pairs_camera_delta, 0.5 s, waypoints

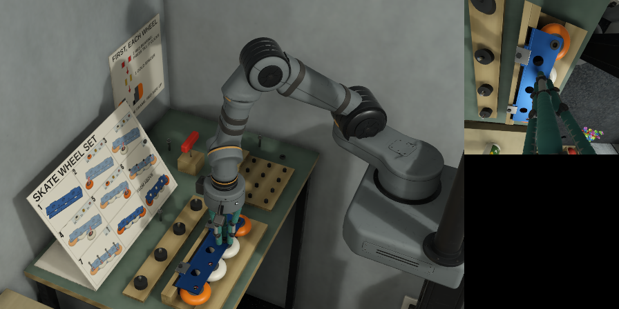R -20 214 1644, -1 75 66, 82 -37 43, 17. Base. Camera 1304, 1 -75 -66

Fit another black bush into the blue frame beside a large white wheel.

position x=+0 y=+3 z=+3 rotation rx=+0.0 ry=+0.6 rz=-0.1 grip=-17 | base forward=+0 left=+1 turn_left=+0.0
